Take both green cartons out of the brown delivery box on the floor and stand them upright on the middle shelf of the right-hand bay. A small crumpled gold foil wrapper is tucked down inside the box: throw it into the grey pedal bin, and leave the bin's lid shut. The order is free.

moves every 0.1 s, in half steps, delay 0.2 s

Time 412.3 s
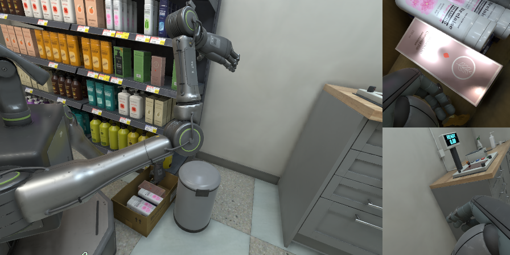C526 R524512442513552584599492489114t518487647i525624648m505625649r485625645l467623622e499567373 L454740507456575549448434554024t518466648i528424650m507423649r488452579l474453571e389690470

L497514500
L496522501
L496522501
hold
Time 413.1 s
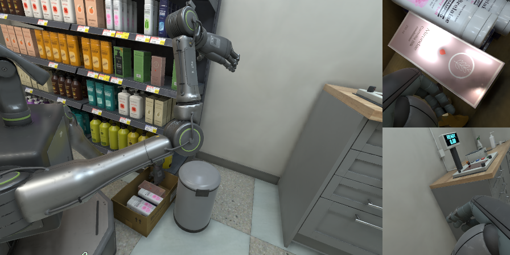C526 R524512442513552584599492489114t518487647i525624648m505625649r485625645l467623622e499567373 L453744507456575549448434554024t518466648i528424650m507423649r488452579l474453571e389690470

Li500507500
Lt500495500i500507500m500505500
Lt500495500i500507499m500505500
Lt500495500i500507499m500505500
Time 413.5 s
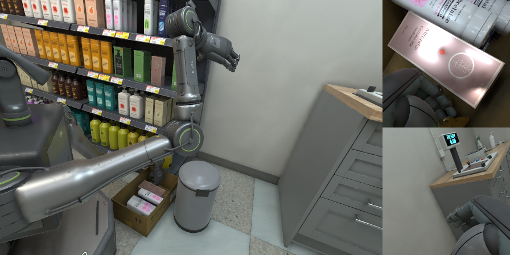C526 R524512442513552584599492489114t518487647i525624648m505625649r485625645l467623622e499567373 L453744507456575549447434554012t518460648i528431650m507428649r488452579l474453571e389690470

Lt500495500i500506500m500505500
Lt500497499i499501500m500501500
Lt500493497i499502498m500502498r500500498l501500498
Lt501491497i499503498m500503498r500500496l501500497
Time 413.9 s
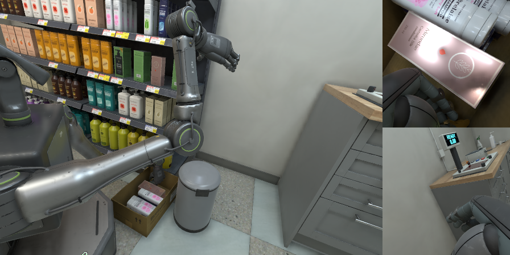C526 R524512442513552584599492489114t518487647i525624648m505625649r485625645l467623622e499567373 L453744507456575549447434554006t518458649i529436650m507432650r488452579l474453571e389690470

hold
Li499505499m500504499r500500496l501499497
Li499505498r500500497l501499497
Lr500500497
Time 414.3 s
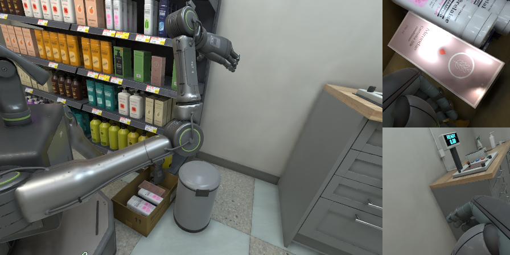C526 R524512442513552584599492489114t518487647i525624648m505625649r485625645l467623622e499567373 L453744507456575549447434554004t518455648i529436649m508432649r488452575l475453567e389690470

Lr500499497l500500497
hold
Lr500499497l500500497
hold
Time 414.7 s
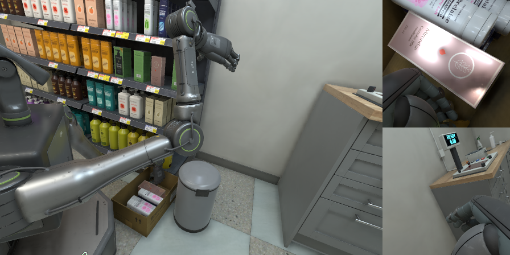C526 R524512442513552584599492489114t518487647i525624648m505625649r485625645l467623622e499567373 L453744507456575549447434554003t518456648i529436649m508433649r489452571l475452564e389690470

Lr499499497l500499498
hold
hold
L506484495m499503498r500498499l500499499
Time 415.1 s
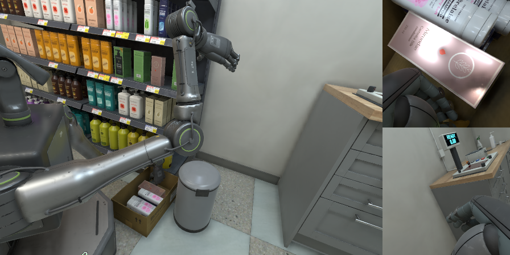C526 R524512442513552584599492489114t518487647i525624648m505625649r485625645l467623622e499567373 L453744507456575549447434554003t518456648i529436649m508433649r488451568l474451561e389690470

L513470490
L517452486498502494500
L516442485495502487500
L513432487492504476500
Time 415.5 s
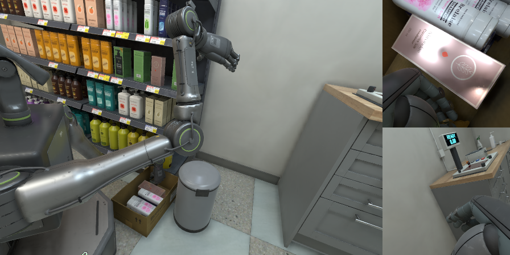C526 R524512442513552584599492489114t518487647i525624648m505625649r485625645l467623622e499567373 L455741506457575549447434554003t518455648i529436649m507433649r488449567l474450560e390690469

L512424486489504470500
L509418485487506467500
L511416484486506463500
L516420482485506461500
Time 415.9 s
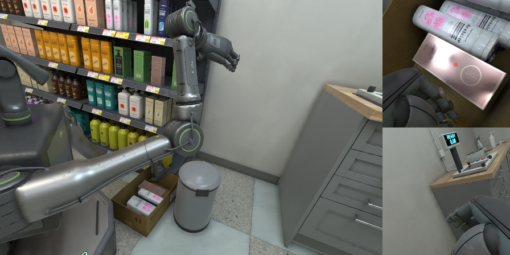C526 R524512442513552584599492490114t518487647i525624648m505625649r485625645l467623622e499567373 L458730504470583546440446559003t518455648i529436649m507433649r488449567l474450560e385690473

L527422479486508455500
L537428476484510454500
L543436474485510451500
L547442473485510451500
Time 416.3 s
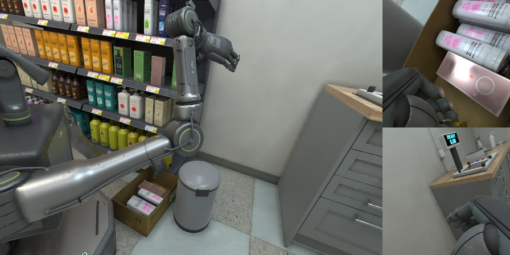C526 R524512442513552584599492489114t518487647i525624648m505625649r485625645l467623622e499567373 L463717500493591540432466565003t518455648i529436649m507433649r488449567l474450560e378690479

L549446472485510451500
L549450475485510451500
L548454477486510450500
L549458482486508450500
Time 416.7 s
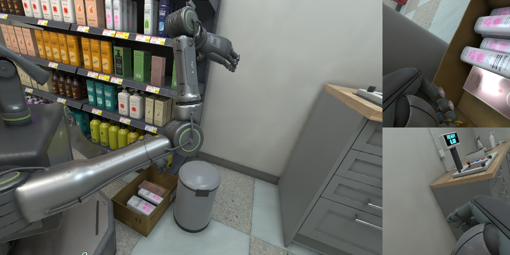C526 R524512442513552584599492489114t518487647i525624648m505625649r485625645l467623622e499567373 L472709495520593532430491571003t518455648i529436649m507433649r488449567l474450560e373690482

L550460486486506450500
L551464493486506450500
L553468499487506447500
L555476505487504447500
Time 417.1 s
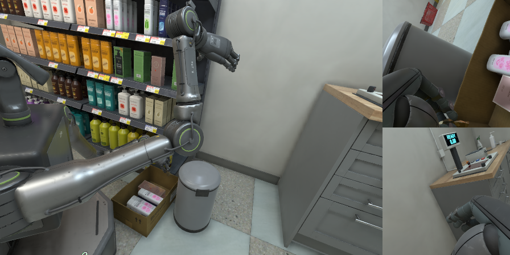C526 R524512442513552584599492489114t518487647i525624648m505625649r485625645l467623622e499567373 L481702492546586523434515573003t518455648i529436649m507433649r488449567l474450560e367690484

L556480510487500447500
L558486513488498449500
L559486514488494449500
L562486515488492449500
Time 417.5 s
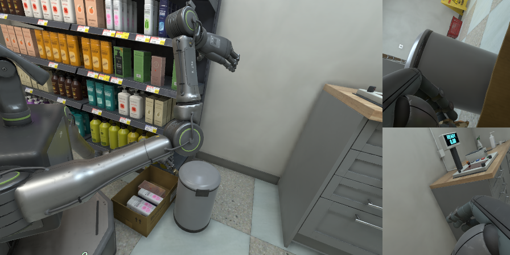C526 R524512442513552584599492489114t518487647i525624648m505625649r485625645l467623622e499567373 L492698493569570516443539572003t518455648i529436649m507433649r488449567l474450560e365691483

L565484515489490450500
L567482514489488453500
L568480513489488453500
L571478513488488456500
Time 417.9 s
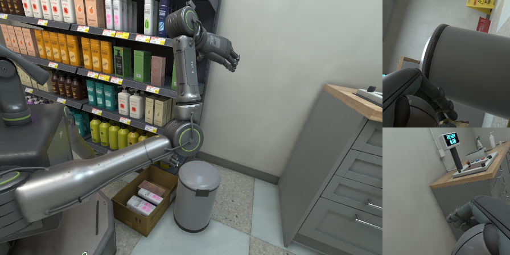C526 R524512442513552584599492489114t518487647i525624648m505625649r485625645l467623622e499567373 L503695496585550516454559566003t518455648i529436649m507433649r488449567l474450560e369692479

L577474514488488456500
L584468516488488459500
L594464513488490459500
L593464511490490462500
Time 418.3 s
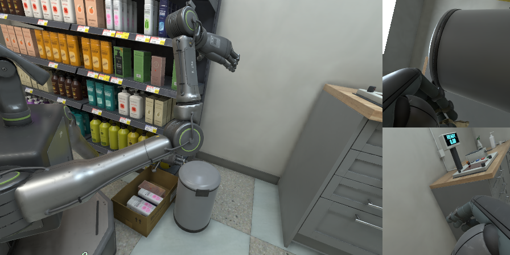C526 R524512442513552584599492489114t518487647i525624648m505625649r485625645l467623622e499567373 L516690498594529518466573559003t518455648i529436649m507433649r488449567l474450560e380691475

L568474506493492472500
hold
L510492500
hold
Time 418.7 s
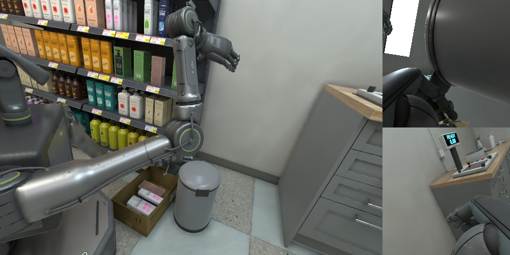C526 R524512442513552584599492489114t518487647i525624648m505625649r485625645l467623622e499567373 L528686500597513521477581554003t518455648i529436649m507433649r488449567l474450560e394686474

L500496500
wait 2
L500498490
L504498476500502500500
L505490468
